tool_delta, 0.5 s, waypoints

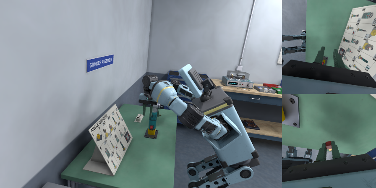R 196 653 1497, 34 93 13, -37 0 93, 17. L 71 443 1019, 0 100 -1, -98 0 21, 29. Base. Camera 755, 2 30 95, 100 -7 0

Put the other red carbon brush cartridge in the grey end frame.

R526472494537501595493 L500500500 B500500500
